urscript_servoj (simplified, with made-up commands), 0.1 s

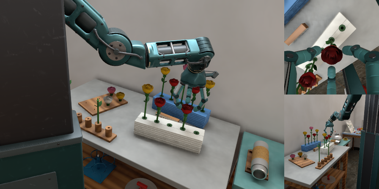R joints 102 41 56 37 -81 112, 35 -543 187, 0 0 -100, -82 57 0, 51, tips 0 -33 153, 29 17 152, -29 17 152. Torso joints 784. Base. Camera -537 -71 583, 80 -38 -46, -39 -92 8
servoj([1.7722, 0.7089, 0.9775, 0.6424, -1.4081, 1.9565])
rq_move(168)
set_thumb([0.000, -0.033, 0.153])
set_index([0.029, 0.017, 0.152])
set_middle([-0.029, 0.017, 0.152])
set_torso([0.784])
set_base([0.000, 0.000, 0.0000])

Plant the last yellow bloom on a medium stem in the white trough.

servoj([1.7442, 0.7014, 1.0795, 0.6173, -1.4675, 2.0482])
rq_move(148)
set_thumb([0.000, -0.039, 0.153])
set_index([0.034, 0.020, 0.152])
set_middle([-0.034, 0.020, 0.152])
